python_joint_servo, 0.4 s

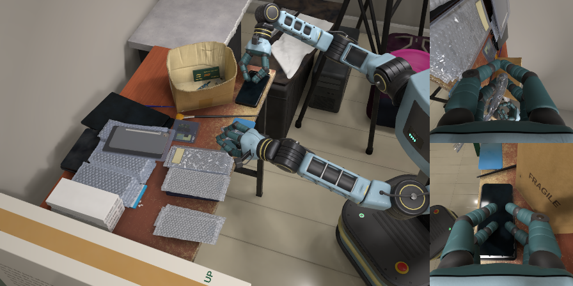R joints -9 70 47 88 108 -95 40, 433 -498 38, 54 54 -65, 71 -71 0, 12, tips 18 -14 131, 19 14 131, -19 14 130, -19 -14 131. L joints 88 -13 -66 39 -87 32 -30, 646 -248 103, 45 -85 -28, 3 -29 96, 0, tips 19 4 132, 19 -7 133, -19 -7 134, -19 9 132. Torso joints 367. Camera 990 575 1127, -23 -61 -76, -91 41 -5
right.servo_j([-0.164, 1.213, 0.817, 1.530, 1.887, -1.659, 0.697])
right.gripper.move(0.012)
right.move_thumb(0.018, -0.014, 0.131)
right.move_index(0.019, 0.014, 0.131)
right.move_middle(-0.019, 0.014, 0.130)
right.move_ring(-0.019, -0.014, 0.131)
left.servo_j([1.529, -0.224, -1.157, 0.688, -1.513, 0.555, -0.531])
left.gripper.move(0.000)
left.move_thumb(0.019, 0.004, 0.132)
left.move_index(0.019, -0.007, 0.133)
left.move_middle(-0.019, -0.007, 0.134)
left.move_ring(-0.019, 0.009, 0.132)
torso.move(0.367)

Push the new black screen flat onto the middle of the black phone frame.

right.servo_j([-0.165, 1.211, 0.824, 1.524, 1.884, -1.669, 0.692])
right.move_middle(-0.019, 0.015, 0.131)
left.servo_j([1.529, -0.226, -1.156, 0.685, -1.512, 0.555, -0.533])
left.move_thumb(0.019, -0.010, 0.125)
left.move_index(0.019, 0.015, 0.121)
left.move_middle(-0.019, 0.015, 0.121)
left.move_ring(-0.019, -0.012, 0.122)
